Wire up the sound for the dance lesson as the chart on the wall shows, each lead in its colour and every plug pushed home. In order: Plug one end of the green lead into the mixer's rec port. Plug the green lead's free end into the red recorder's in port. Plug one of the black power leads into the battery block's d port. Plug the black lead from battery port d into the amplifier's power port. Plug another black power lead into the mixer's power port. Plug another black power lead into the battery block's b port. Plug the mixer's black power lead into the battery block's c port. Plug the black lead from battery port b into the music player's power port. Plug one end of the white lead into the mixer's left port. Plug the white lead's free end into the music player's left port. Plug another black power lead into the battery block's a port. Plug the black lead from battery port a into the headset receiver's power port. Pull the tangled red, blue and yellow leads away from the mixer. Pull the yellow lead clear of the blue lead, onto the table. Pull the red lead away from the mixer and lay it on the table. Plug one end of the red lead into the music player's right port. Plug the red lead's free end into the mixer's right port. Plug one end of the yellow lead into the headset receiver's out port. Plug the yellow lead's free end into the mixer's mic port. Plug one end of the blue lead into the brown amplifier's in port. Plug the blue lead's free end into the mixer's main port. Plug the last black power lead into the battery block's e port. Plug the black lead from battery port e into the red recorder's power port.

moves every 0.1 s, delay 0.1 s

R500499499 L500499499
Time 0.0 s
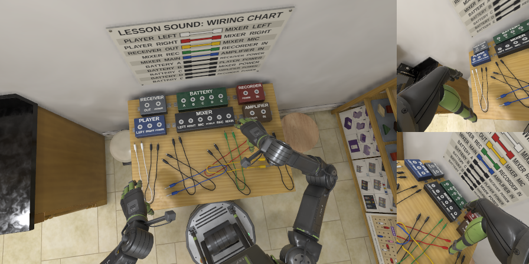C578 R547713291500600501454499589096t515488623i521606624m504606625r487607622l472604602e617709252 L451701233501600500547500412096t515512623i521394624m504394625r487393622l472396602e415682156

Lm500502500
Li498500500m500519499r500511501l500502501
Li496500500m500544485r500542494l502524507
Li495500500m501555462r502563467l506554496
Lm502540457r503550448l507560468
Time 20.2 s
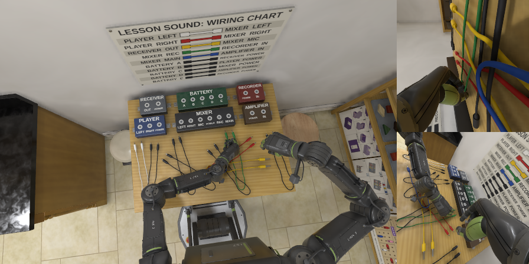C578 R571719278500600499415500553006t515532624i515562626m506543574r490540566l478539560e646695223 L537781299484561578403504477000t514461625i516444627m506456574r490460566l478461560e453732230

Lt501495499i501505499
Lt501492497i501511497m500500499r500500499l501500499
Lt502486495i503518494m500500497r500500497l501500497
Lt503482494i504520492
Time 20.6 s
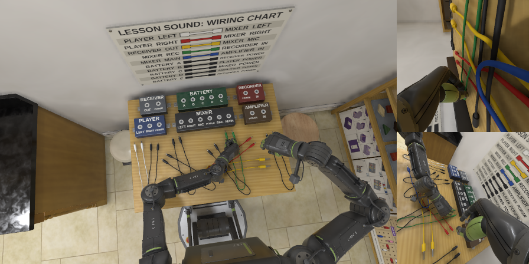C578 R571719278500600499415500553006t515532624i515562626m506543574r490540566l478539560e646695223 L537781299484561577403504477000t514459626i516445627m506456574r490460566l479461560e453732230

Lm500500497r500500497l501500497
Lm500500497r500500497l501500498
Lm500500497r500500497l500500498
Lm500500497r500500497l500500498
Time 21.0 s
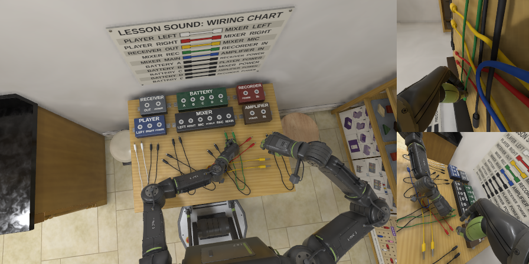C578 R571719278500600499415500553006t515532624i515562626m506543574r490540566l478539560e646695223 L537781299484561578403504477000t514458625i516445626m506456570r490460562l479461556e453732230

Lm500500497r500500497l500500498
Li504521492m500500497l500499498
L497501499t503483494m500500497r500499498l500499498
L497499499m500500497
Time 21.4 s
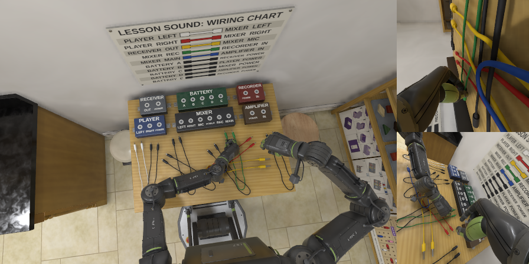C578 R571719278500600499415500553006t515532624i515562626m506543574r490540566l478539560e646695223 L537781299484561578403504477000t514458625i516445626m506456566r490460559l479460553e453732230

L497496499i504521492m500499498r500499499l500499499
L498492499r499499499l500499499
L499489499t502484495i503519493m500499499
L499488499t502488496i503514495r500499499l500499499
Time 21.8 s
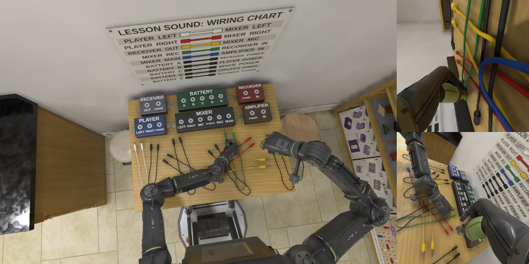C578 R571719278500600499415501553006t515532624i515562626m506543574r490540566l478539560e646695223 L537779299484562577403503476000t514459626i516446626m506455563r490459557l478459552e452731231

L500487499t500489497i499512496m500500501r500498500
L499488500r500499500l501500501
L499493500r500500501
Lm500500501
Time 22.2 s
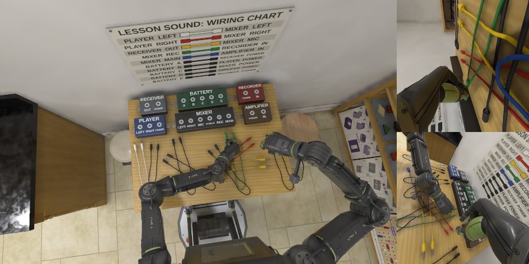C578 R571719278500600499415500553006t515532624i515562626m506543574r490540566l478539560e646695223 L537775299483562577403503476000t514459626i516446626m506455564r490457557l478458551e451728232

Ll500501501
Li502513496
hold
hold
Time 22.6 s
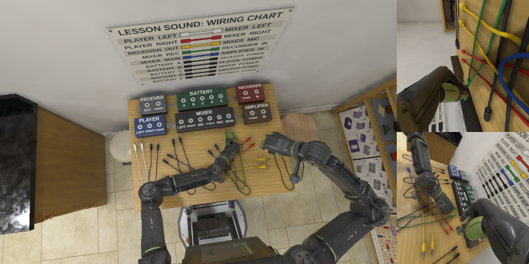C578 R571719278500600499415500553006t515532624i515562626m506543574r490540566l478539560e646695223 L537774299483562577403503476000t514459626i516446626m506455564r490458558l478459552e451728232

R499498500 L499497498
R498497503501500501500 L499494499
R497497505 L499490500
R497498506501500502500 L499488500
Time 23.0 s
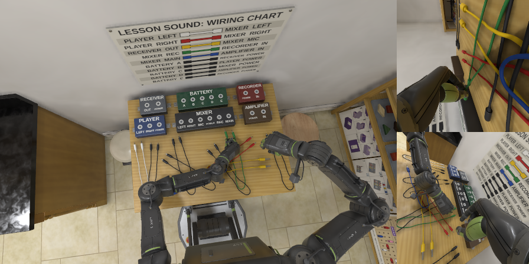C578 R571719279500600500415500553006t515532624i515562626m506543574r490540566l478539560e646695223 L537773299483562577403503476000t514459626i516446626m506455565r490458558l478459553e451728232

R497500508502500503500 L499484500
R497501509502500503500 L498480501501500500500e498487508
R497502510502501503500 L497474506502500501500
R496502512502501503500 L495468510502500501500
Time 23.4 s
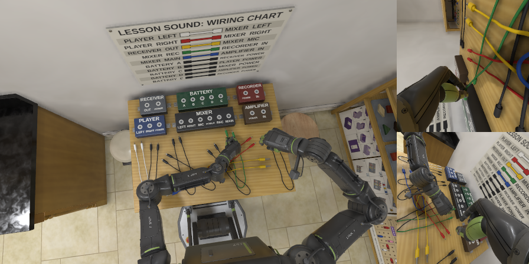C578 R570719283496600502415496553006t515532624i515562626m506543574r490540566l478539560e645697224 L537767299483561577403503476000t514459626i516446626m506455565r490458558l478459553e449724234

R496503513503500503500 L492464519504499501500
R496504514503500504500 L488463530507499502500
R495504516503501504500 L485469540509498503500
R495505517503501504500 L482478547510498504500
